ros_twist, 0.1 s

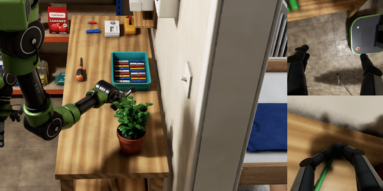R 456 -611 20, -4 -70 -72, -94 -22 26, 7, tips 0 -14 144, 12 4 145, -12 16 147. L 408 -73 -10, 3 -6 -100, -97 23 -5, 126, tips 0 75 145, 12 -74 147, -12 -74 147. Camera -1097 -466 1335, 79 -8 -61, -7 -100 5

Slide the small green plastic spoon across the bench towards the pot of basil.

right_twist: {linear: {x: 0.000, y: 0.000, z: 0.000}, angular: {x: -0.01, y: 0.02, z: -0.04}}
right_gripper: {position: 0.000}
right_thumb: {thumb_x: 0.000, thumb_y: 0.000, thumb_z: 0.000}
right_index: {index_x: 0.000, index_y: 0.000, index_z: 0.000}
right_middle: {middle_x: 0.000, middle_y: 0.000, middle_z: 0.000}
left_twist: {linear: {x: 0.000, y: 0.000, z: 0.000}, angular: {x: 0.00, y: 0.00, z: 0.00}}
left_gripper: {position: 0.126}
left_thumb: {thumb_x: 0.000, thumb_y: 0.000, thumb_z: 0.000}
left_index: {index_x: 0.000, index_y: 0.000, index_z: 0.000}
left_middle: {middle_x: 0.000, middle_y: 0.000, middle_z: 0.000}
